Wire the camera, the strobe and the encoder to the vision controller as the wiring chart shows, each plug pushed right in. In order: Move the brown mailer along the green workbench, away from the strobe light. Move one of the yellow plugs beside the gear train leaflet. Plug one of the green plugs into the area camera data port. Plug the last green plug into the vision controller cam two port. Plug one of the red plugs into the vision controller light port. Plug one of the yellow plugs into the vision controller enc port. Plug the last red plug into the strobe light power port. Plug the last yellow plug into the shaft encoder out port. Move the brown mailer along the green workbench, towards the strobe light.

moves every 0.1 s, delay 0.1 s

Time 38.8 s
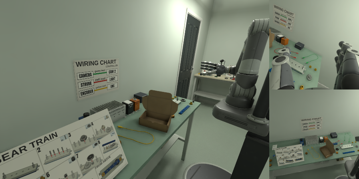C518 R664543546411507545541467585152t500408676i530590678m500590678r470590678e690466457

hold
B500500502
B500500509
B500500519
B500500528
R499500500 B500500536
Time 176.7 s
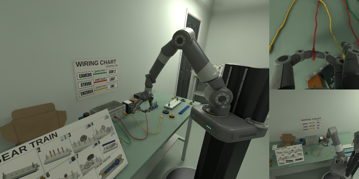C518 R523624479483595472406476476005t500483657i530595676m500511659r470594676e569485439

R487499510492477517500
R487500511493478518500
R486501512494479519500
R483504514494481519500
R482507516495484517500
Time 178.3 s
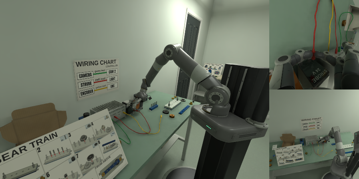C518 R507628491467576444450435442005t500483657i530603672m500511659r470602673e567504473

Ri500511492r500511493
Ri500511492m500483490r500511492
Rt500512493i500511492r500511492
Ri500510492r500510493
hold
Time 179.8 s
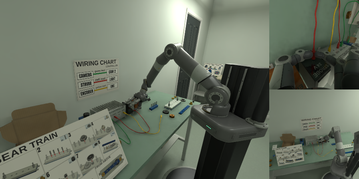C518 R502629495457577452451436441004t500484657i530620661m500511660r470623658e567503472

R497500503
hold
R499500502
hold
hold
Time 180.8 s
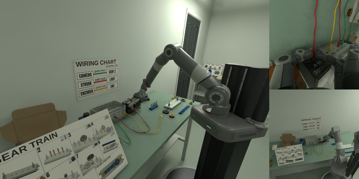C518 R501629496456577453451436441004t500484658i530615665m500512660r470619662e566504472

R494500506i500495503r500492506
R493500506i500496503r500492505
R493500506i500494504r500492505
R494500505i500493504
R495501505i500497502r500492505
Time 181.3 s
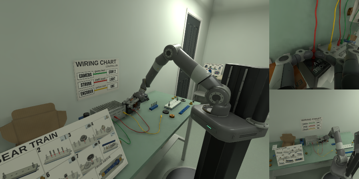C518 R500629497456576453451436441004t500484658i530606671m500511660r470614665e566505473

R497501503i500498501
R499501501i500497502
R500501500i500498501r500492505
R501501500i500498501
hold
hold
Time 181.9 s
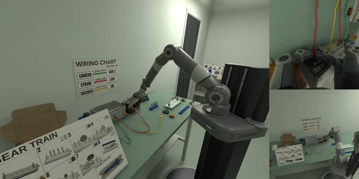C518 R500629497456576453452436441004t500484658i530602674m500511660r470613665e566504473

Ri500498501r500492505
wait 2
R502501499t500506496m500489494r500496503
R503499499t500501500i500501500m500499500r500501500
R508493502t500498500m500501500r500499500
R513485505t500497500m500503500r500499500
R516473505t500496499m500504499
R518465502499501498500t500490500i500508495m500512500r500506496
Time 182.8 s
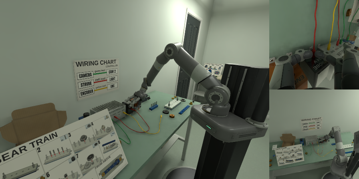C518 R504624499456577453451436441007t500482658i530602674m500513661r470612666e570499471

R528467497499506492500t500492500i500513491m500510500r500507495
R538474493500512486500r500508495
R544484489501518481500t500498500i500514489r500507495
R547493488502522479500i500514489r500505496
R549498488503524478500e513477459
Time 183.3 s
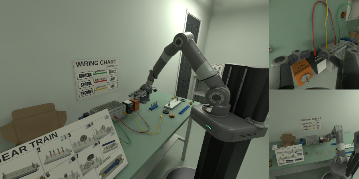C518 R523611496464586463426450454026t500474658i530615665m500523661r470623659e581483455

R550500488504526479500i500505496e513480460
R548505487506527480500i500503497r500502498
R546512488507527480500
R542522489508527482500r500503497
R537529491509526484500i500504497
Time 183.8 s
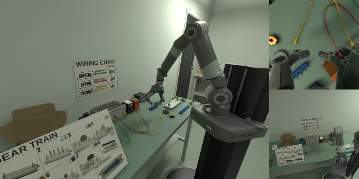C518 R550615491485598486401484497026t500474658i530622659m500524661r470622659e586475437

R529527493509522487500
R521521495507516491500i500503497
R512512497504509495500i500501499
hold
hold
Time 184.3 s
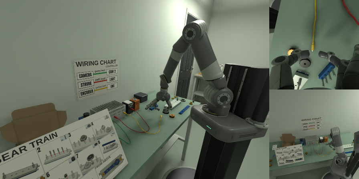C518 R562625488499600500404499527026t500474658i530625656m500524661r470622659e580477432

hold
R501510499498500500500
R502521498496501501500
R501527498495502502500
R501527498495502502500
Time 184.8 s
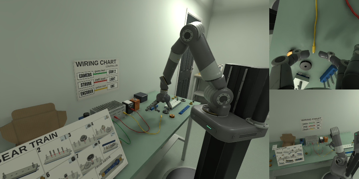C518 R562632488498600496404499528026t500474658i530625657m500524661r470622659e575481439

R502523498
R501517499
R500508500
R500502500
Rr500503497
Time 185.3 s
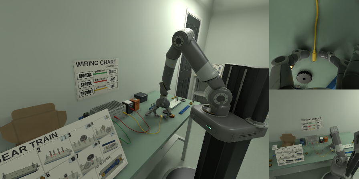C518 R563641487497600493404499529026t500474658i530625657m500523660r470622659e571485445

Rr500504496
Rt500504500m500496500r500503498
Rt500505500m500495500
Rm500495500
Rt500504500m500495500
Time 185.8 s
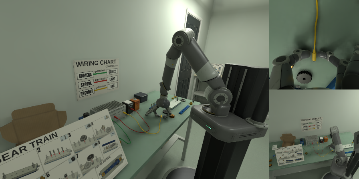C518 R563641487497600493404499529018t500478658i530625657m500519660r470624657e571485445

Rt500503500m500495500
Rt500503500m500495500
Rt500503500m500495500
Rt500504500m500495500
R500498500t500499500m500499500
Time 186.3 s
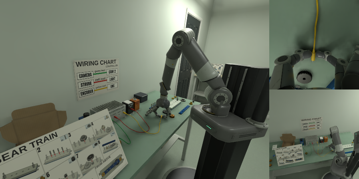C518 R563641487497600493404499529009t500481658i530625657m500514660r470625657e571485445

R500489500t500503498i500497503m500493496r500497503
R500479500t500508495i500493506m500486491r500493506
R500475499t500512493i500493506m500481488r500493506e512488482
R500477499i500493506m500483489r500492506
R500486500t500512494i500492506m500482490r500492506
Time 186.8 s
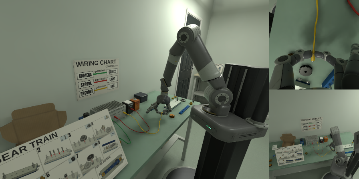C518 R563631487496600493404499529005t500483657i530618662m500511659r470618663e577480438

Ri500492506r500492506
Ri500492506r500492505
Rt500512493i500492505m500482489r500492505
R499500500499499500500r500492505
R494497501497494503500i500497502r500492505
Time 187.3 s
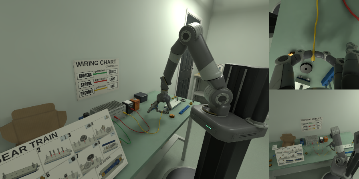C518 R563629487497600492404499529004t500483658i530606671m500511659r470606671e578479438

R487495502495488505500i500496502r500492504
R482493504493483508500
R479492504492480511500i500497501
R478492505491479512500i500497501r500496501
R477492506491479513500i500496502
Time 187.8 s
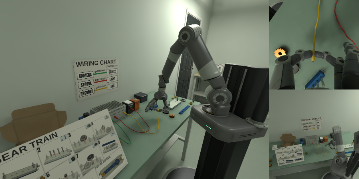C518 R553626488487596476401486497004t500483658i530602673m500511659r470597675e580481448

R477494508492480515500i500495502
R478495509493480516500i500495502
R478496511494480516500
R477498512494481517500
R478499512495482518500
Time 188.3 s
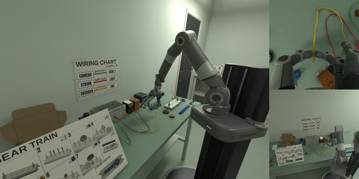C518 R540623493474586456417457465004t500483658i530596676m500511659r470594676e580487464

R479499513495483519500e500521532
R478500514496483520500
R477502516497484519500
R479506519497487516500e509527537
R482510521498491513500e515528538
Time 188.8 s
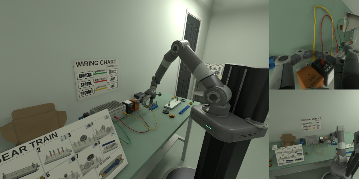C518 R528623499464573441448432448004t500483658i530596676m500511660r470594676e580497478

R486512521e514525531
R490512518500500502500e509520522
R495508510
hold
hold
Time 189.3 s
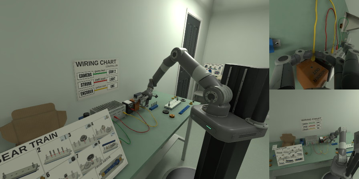C518 R522628508462568438457427447004t500483657i530596676m500511660r470594676e585510493

hold
hold
R494501504500501500500e503505506
R488502508499502500500e505509510
R488503509499502500500e501510508
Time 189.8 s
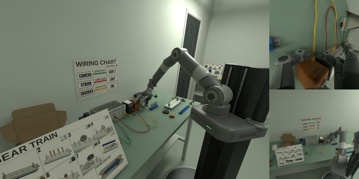C518 R520629510460568438456427448004t500483657i530596676m500511660r470594676e586511495

R491502507e498507503
R494500504e498504501
R496499504e498502500
R497500503e499501500
R498500501
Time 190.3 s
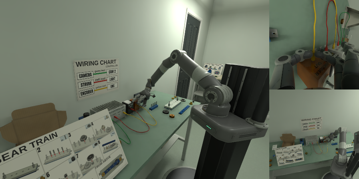C518 R517629512460568439455427448004t500483657i530596676m500511660r470594676e585514496

hold
hold
R497500502
R496500503
R495499505
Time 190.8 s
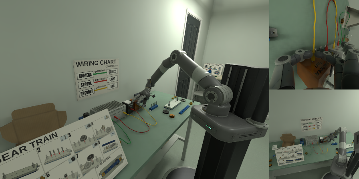C518 R517629512460568439455427448004t500483657i530596676m500511660r470594676e585514496

R494499506
R493500506
R493500505
R494500504
hold
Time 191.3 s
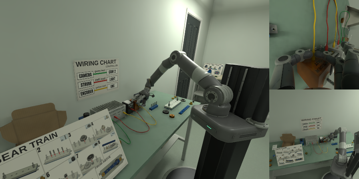C518 R515629514460568439455427448004t500484657i530596676m500511660r470596675e584516497

R496500502
R498500500
R500500499
R501500498500500499500
hold
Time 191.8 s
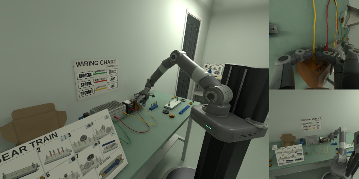C518 R515629514460568439455427448004t500484657i530596676m500511660r470596675e585515496

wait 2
R501500498t500506497m500490495r500499501
R504498498t500499500m500499500r500500501
R510492501t500498500m500501500r500499500
R516484504t500497500m500503500r500500499
R520471504t500496500i500502499m500505500r500502499
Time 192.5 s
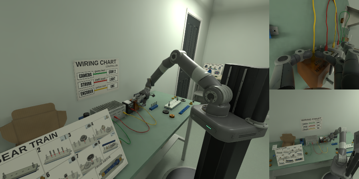C518 R518627514460568439455427448006t500482657i530595676m500511660r470595676e587512495

R519463497501499501500t500491500i500515492m500512500r500516492
R505461482503496503500t500494500i500517491r500518490
R488464469505493506500i500516490r500520488
R474471462507491508500i500515489r500514490
R468477460508490508500i500513490r500511492
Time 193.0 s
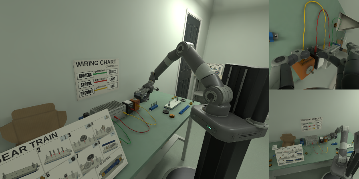C518 R522609508459569440461428443024t500475657i530611668m500522660r470613666e593498487

R466481460508490508500
R465484460508491508500i500505496
R463488460508491509500r500505496
R462491461509490509500
R461493462509490508500r500502498
